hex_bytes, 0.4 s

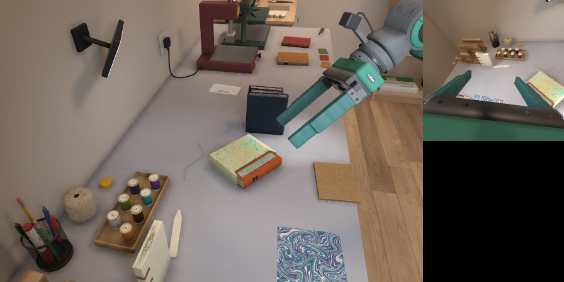R 140 354 481, -74 64 -20, 4 34 94, 128. Camera 658, -2 62 78, 100 4 0

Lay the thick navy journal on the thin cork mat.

7E88CA7C97D77D37EB66D
